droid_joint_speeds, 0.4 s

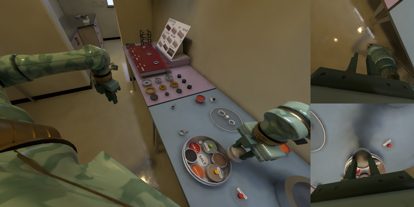R joints 101 42 -107 116 -119 91 -79, 415 -174 130, -1 0 -100, -82 -57 1, 32. L joints 120 89 -116 125 124 -108 71, 342 409 180, -1 1 -100, 0 -100 -1, 25. Torso joints 357. Base. Camera 128 40 553, 59 34 -73, 50 -87 0

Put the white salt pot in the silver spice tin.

[-0.11, -0.46, 0.09, 0.17, -0.13, 0.07, 0.63, 0.68, 0.00, 0.00, 0.00, 0.00, 0.00, 0.00, 0.00, 0.78, 0.000, 0.000, 0.000, 0.000]
